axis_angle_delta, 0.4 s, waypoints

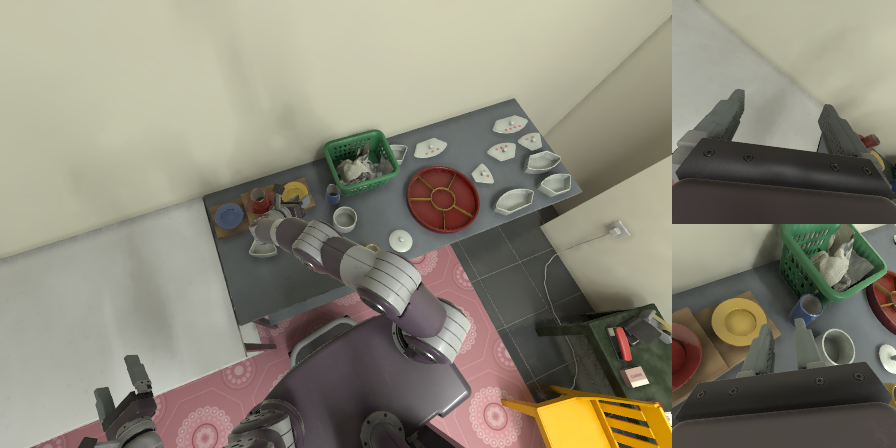R 575 -157 137, 38 -71 -59, -60 -68 43, 28. L 342 448 272, 95 13 -28, 22 -92 33, 94. Base. Camera 154 20 1092, 28 -22 -93, -53 -85 4

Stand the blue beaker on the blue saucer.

right position: 0.3 -5.3 0.3; rotation: 0.20 -0.39 -0.90 25.4
left position: 0.0 0.0 0.0; rotation: 0.97 -0.22 0.09 0.1
base: 0.0 0.0 0.0
